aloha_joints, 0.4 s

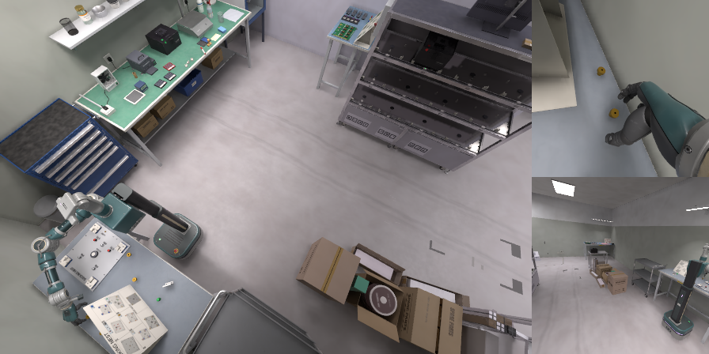R joints 88 11 -102 72 75 -44 29, 640 128 945, -1 -1 -100, 76 65 -1, 76, tips 15 1 125, 24 92 125, 6 92 125, -10 40 66, -21 39 60. Torso joints 723. Base. Camera -134 1008 2585, -36 -21 -91, -52 85 1
[1.542, 0.198, -1.778, 1.259, 1.307, -0.775, 0.502, 0.79, 0.015, 0.001, 0.125, 0.024, 0.092, 0.125, 0.006, 0.092, 0.125, -0.010, 0.040, 0.066, -0.021, 0.039, 0.060, 0.723, 0.000, 0.000, 0.000]

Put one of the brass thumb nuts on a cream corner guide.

[1.485, 0.167, -1.755, 1.166, 1.382, -0.725, 0.300, 0.79, 0.015, 0.001, 0.124, 0.024, 0.093, 0.125, 0.006, 0.093, 0.125, -0.010, 0.040, 0.065, -0.022, 0.039, 0.060, 0.723, 0.000, 0.000, 0.000]
